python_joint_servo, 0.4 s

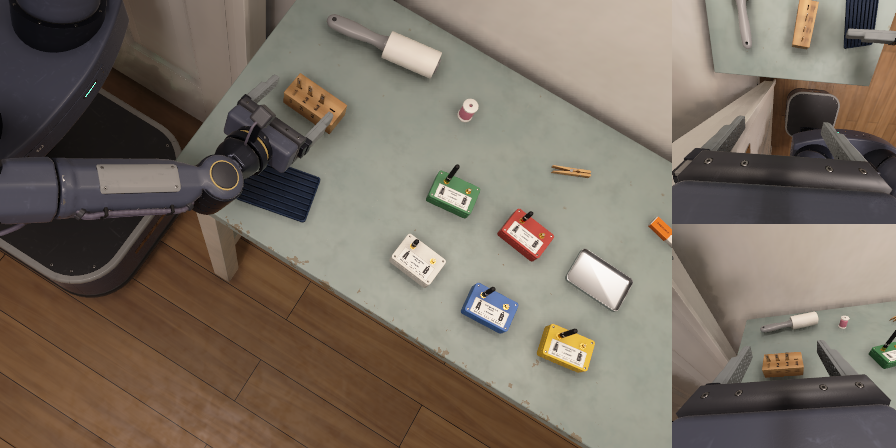R joints -7 55 21 82 52 37 69, 537 171 165, 6 93 -36, 100 -7 0, 94. L joints 1 -6 4 100 -20 87 5, 339 290 277, 0 0 -100, 0 -100 0, 110. Torso joints 451. Camera 760 -273 1147, -7 30 -95, 85 52 10
right.servo_j([-0.127, 0.957, 0.361, 1.425, 0.906, 0.643, 1.208])
right.gripper.move(0.094)
left.servo_j([0.013, -0.098, 0.075, 1.751, -0.342, 1.515, 0.085])
left.gripper.move(0.110)
torso.move(0.451)

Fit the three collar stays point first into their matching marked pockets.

right.servo_j([-0.128, 0.959, 0.360, 1.424, 0.905, 0.643, 1.208])
right.gripper.move(0.110)
